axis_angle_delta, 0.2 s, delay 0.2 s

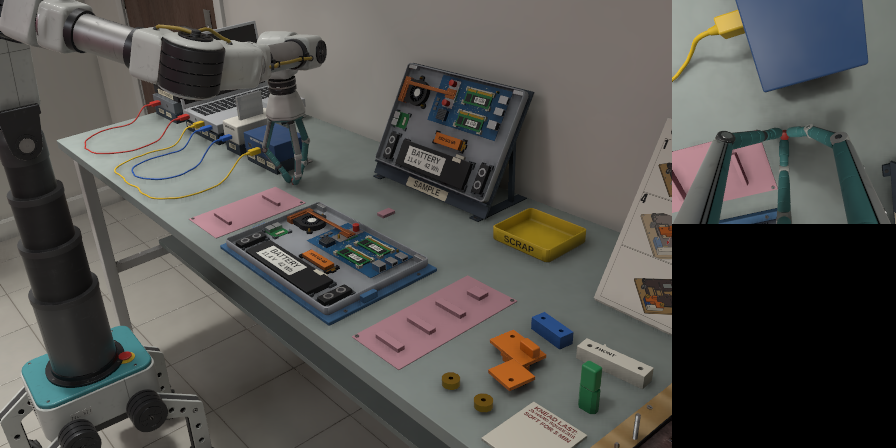R 495 -319 15, 0 -1 -100, 74 -67 0, 8, tips 0 -9 199, 10 6 199, -9 5 199. Base. Camera -231 -1670 680, 46 76 -46, 83 -56 -8

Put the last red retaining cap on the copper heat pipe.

position: -0.7 -3.0 4.0; rotation: 0.01 0.01 -1.00 7.1; gripper: 0.0; thumb: 0.0 0.8 -0.3; index: -1.2 -0.6 -0.5; middle: 1.3 -0.7 -0.5
base: 0.0 0.0 0.0
